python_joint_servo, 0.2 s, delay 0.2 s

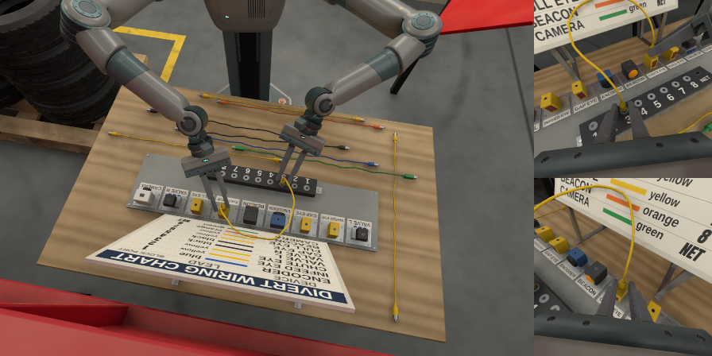R joints 108 22 -124 90 -120 37 72, 830 -72 938, 67 23 -70, 32 -95 0, 24. L joints 98 41 -108 107 -123 42 53, 743 122 924, 61 -37 -71, -52 -86 0, 24. Torso joints 631. Base. Camera 1110 38 1773, -40 3 -92, 2 100 2
right.servo_j([1.893, 0.391, -2.160, 1.567, -2.087, 0.644, 1.254])
right.gripper.move(0.024)
left.servo_j([1.716, 0.719, -1.876, 1.868, -2.148, 0.740, 0.919])
left.gripper.move(0.024)
torso.move(0.631)
base.move(0.000, 0.000, 0.000)

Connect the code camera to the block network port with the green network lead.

right.servo_j([1.895, 0.390, -2.160, 1.570, -2.085, 0.648, 1.254])
left.servo_j([1.714, 0.723, -1.875, 1.872, -2.156, 0.739, 0.922])
